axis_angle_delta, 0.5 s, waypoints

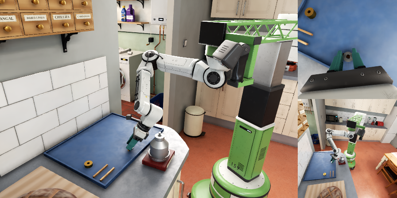R 752 -137 36, 48 -25 -84, -47 -88 -1, 31. Base. Camera 1120 692 689, -46 -79 -40, -87 50 1

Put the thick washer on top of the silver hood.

position: -0.7 1.2 6.9; rotation: -0.81 0.02 -0.59 0.6; gripper: 0.0
base: 0.0 0.0 0.0
